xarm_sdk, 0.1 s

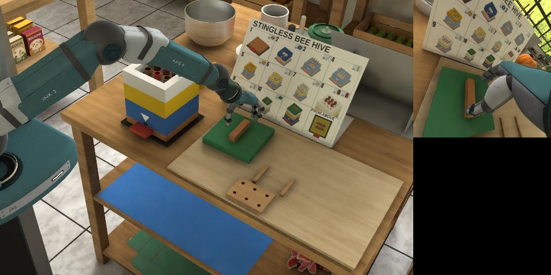R 343 666 92, -5 3 -100, 48 88 0, 76, tips 16 1 124, 21 92 125, 4 92 125. Base. Camera 904 -393 1053, -41 63 -66, 82 57 4
arm.set_servo_cartesian([343.1, 666.5, 92.2, 179.8, -3.4, 151.1])
arm.set_gripper_position(674)
arm.move_thumb(15.6, 1.3, 124.3)
arm.move_index(21.1, 92.3, 125.3)
arm.move_middle(4.4, 92.4, 125.2)
base.move(0.0, 0.0, 0.0)

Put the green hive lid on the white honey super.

arm.set_servo_cartesian([344.2, 665.1, 83.1, 179.7, -4.3, 149.6])
arm.set_gripper_position(671)
arm.move_index(21.1, 92.7, 125.9)
arm.move_middle(4.4, 92.0, 125.3)
